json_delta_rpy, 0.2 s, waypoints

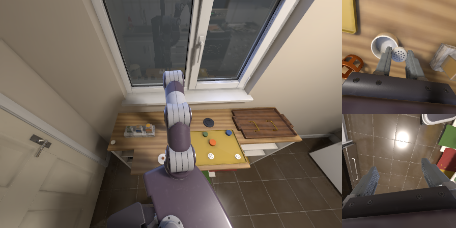R 238 -498 1083, 0 0 -100, 0 100 0, 94. L 171 515 971, 1 0 -100, -95 31 -1, 32. Base. Head 67 52. Camera -29 70 1764, 25 57 -78, 92 -40 0

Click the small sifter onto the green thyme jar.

{"right": {"position": {"x": -0.3, "y": -0.1, "z": 0.1}}, "left": {"position": {"x": -55.5, "y": 27.5, "z": 8.2}, "rotation": {"roll": 0.1, "pitch": 0.5, "yaw": 0.0}, "grip": 0.23}, "head": {"pan": -0.1, "tilt": 0.0}}
